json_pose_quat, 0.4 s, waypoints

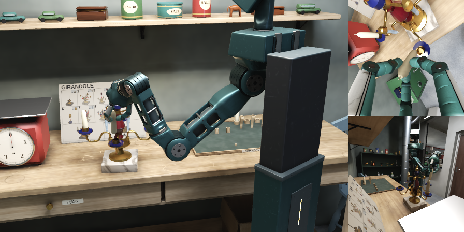R 419 352 281, 52 1 -85, -85 14 -52, 16, tips 0 -16 151, 14 8 152, -14 8 152. Base. Camera -774 999 761, 74 -58 -34, -62 -78 -1
{"arm": {"position": [0.419, 0.352, 0.281], "rotation": [0.210, -0.634, 0.724, -0.174], "gripper": 0.016, "thumb": [0.000, -0.016, 0.151], "index": [0.014, 0.008, 0.152], "middle": [-0.014, 0.008, 0.152]}, "base": [0.000, 0.000, 0.000]}

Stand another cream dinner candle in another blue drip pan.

{"arm": {"position": [0.417, 0.350, 0.261], "rotation": [0.204, -0.635, 0.725, -0.173], "gripper": 0.002, "thumb": [0.000, -0.005, 0.146], "index": [-0.001, -0.001, 0.143], "middle": [0.001, 0.000, 0.143]}}
